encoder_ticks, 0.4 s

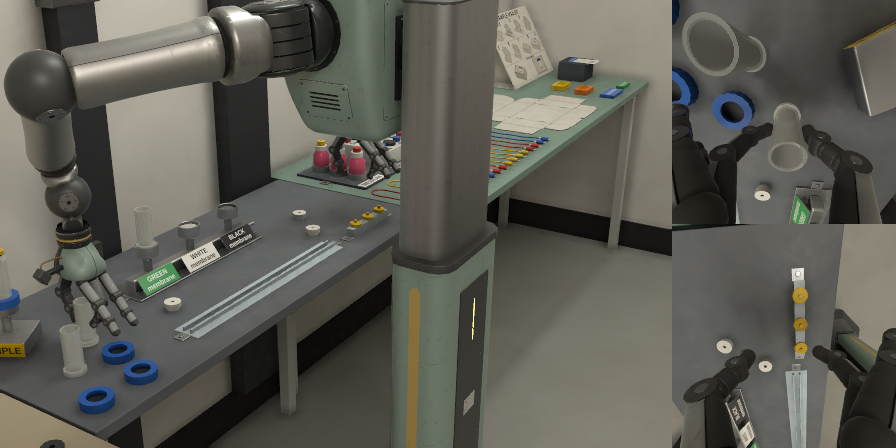R joints 98 82 -126 129 -68 -15 -47, 314 -383 139, -2 0 -100, -100 0 2, 66, tips 0 -43 145, 23 103 129, 0 41 146, -23 102 129. L joints 84 63 -121 104 -56 -10 -51, 416 380 58, -3 0 -100, 100 0 -3, 29, tips 0 28 145, 23 -101 131, 0 -19 146, -23 -98 133. Torso joints 795. Base. Camera -738 1305 806, 51 -77 -38, -84 -55 -1
3164,2984,616,3518,1278,1872,1518,66,0,-43,145,23,103,129,0,41,146,-23,102,129,3002,2761,669,3228,1412,1931,1466,29,0,28,145,23,-101,131,0,-19,146,-23,-98,133,795,0,0,2048

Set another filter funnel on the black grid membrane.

3164,2984,616,3518,1278,1872,1518,66,0,-42,145,23,103,128,0,41,146,-23,102,129,3067,2776,710,3311,1312,1944,1538,12,0,10,140,23,-91,139,0,5,136,-23,-90,139,795,0,0,2048
